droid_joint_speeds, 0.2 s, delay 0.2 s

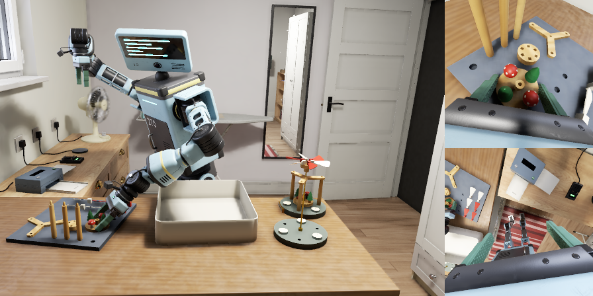R joints 138 28 -78 89 -60 115 -109, 412 -132 490, 0 0 -100, 0 -100 0, 110. L joints 88 72 -107 106 16 -26 -106, 526 390 33, 73 -13 -68, -17 -98 0, 83. Torso joints 473. Base. Camera 864 1630 666, -56 -78 -27, -82 58 3

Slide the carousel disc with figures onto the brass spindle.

[0.00, 0.01, 0.00, 0.01, 0.01, 0.00, 0.01, 0.00, 0.42, 0.29, -0.10, 0.39, 0.53, -0.23, -0.42, 0.30, 0.000, 0.000, 0.000, 0.00]
